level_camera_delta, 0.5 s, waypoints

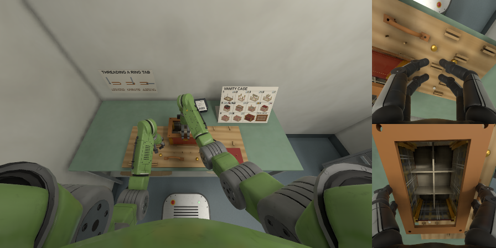R -3 731 464, 0 100 0, 0 0 -100, 126, tips 19 -85 139, 18 86 139, -18 85 139, -18 -85 139. L -190 750 329, -2 100 6, -94 0 -34, 19, tips 18 17 146, 18 -18 147, -18 -18 147, -18 17 146. Base. Head 0 56. Camera 880, 0 83 56, 100 0 0

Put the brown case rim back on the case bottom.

R502500500t500526509i500459511m500457511r500540511 L500500500500500500499t500499500i500501499m500500500r500500500 B500500500 E501500
